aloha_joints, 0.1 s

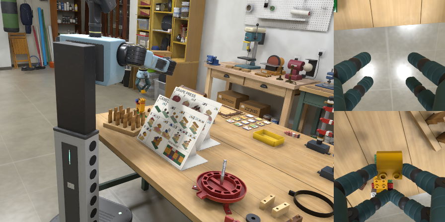R joints 72 18 -79 81 73 -92 -74, 502 -42 1001, 0 0 -100, -71 71 0, 24, tips 19 -20 130, 19 21 131, -19 5 126, -19 -5 126. L joints 75 47 -82 87 80 -87 8, 526 244 1001, 0 0 -100, -85 53 0, 46, tips 19 31 131, 19 -31 131, -19 -30 131, -19 31 131. Torso joints 807. Base. Camera -1134 -945 1501, 87 37 -33, 42 -91 7
[1.312, 0.816, -1.432, 1.521, 1.394, -1.511, 0.138, 0.41, 0.019, 0.031, 0.131, 0.019, -0.031, 0.131, -0.019, -0.030, 0.131, -0.019, 0.031, 0.131, 1.263, 0.317, -1.381, 1.416, 1.266, -1.613, -1.294, 0.22, 0.019, -0.020, 0.130, 0.019, 0.021, 0.131, -0.019, 0.005, 0.126, -0.019, -0.005, 0.126, 0.807, 0.000, 0.000, 0.000]

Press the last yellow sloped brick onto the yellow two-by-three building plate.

[1.312, 0.816, -1.431, 1.521, 1.394, -1.511, 0.138, 0.41, 0.019, 0.031, 0.131, 0.019, -0.032, 0.131, -0.019, -0.030, 0.131, -0.019, 0.031, 0.131, 1.271, 0.274, -1.374, 1.354, 1.255, -1.586, -1.314, 0.09, 0.019, 0.008, 0.117, 0.019, -0.022, 0.104, -0.019, -0.019, 0.109, -0.019, 0.018, 0.110, 0.807, 0.000, 0.000, 0.000]
